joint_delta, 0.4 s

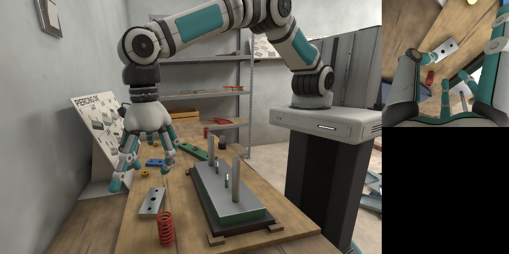R joints -6 47 64 0 69 -146, 733 75 927, -1 0 -100, -89 46 1, 59, tips 0 -38 147, 113 -37 129, 22 30 147, -22 31 147, -113 -37 129. Torso joints 617. Base. Camera 795 458 1112, -38 -89 -26, -91 41 -6

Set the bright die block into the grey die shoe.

R501541501500457499501t500500500i500500500m500500500r500500500l500500500
